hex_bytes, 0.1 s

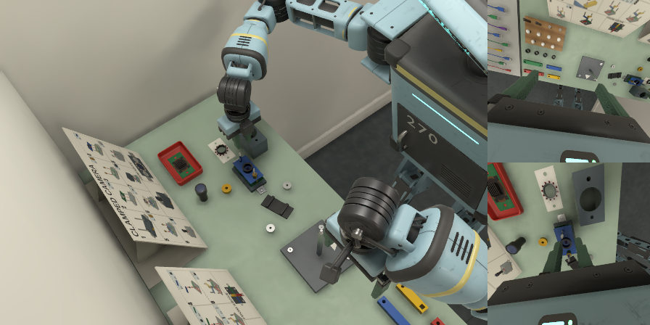R -103 1074 792, 0 100 -1, 81 0 58, 26. L 120 802 306, 0 100 0, -58 0 81, 110. Base. Camera 1208, -8 83 55, 100 9 0

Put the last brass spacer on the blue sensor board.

91C83E838800800800C3F800800800800800800000800800800
